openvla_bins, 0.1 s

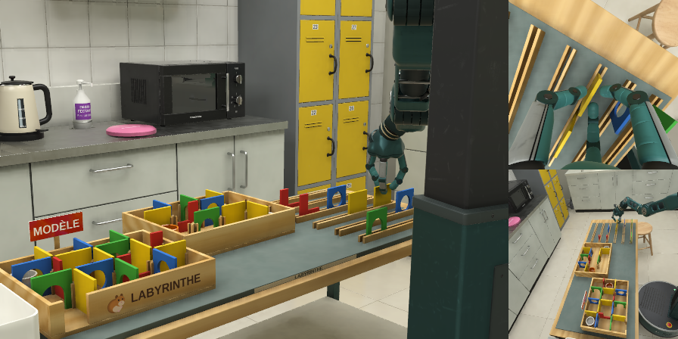R 353 43 1775, 6 92 40, 65 27 -71, 24, tips 0 -20 152, 18 10 152, -18 10 153. Base. Camera 486, 0 -98 -20

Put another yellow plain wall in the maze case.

128 130 128 128 128 128 27 128 128 128 128 128 128 129 128 128 128 128 128
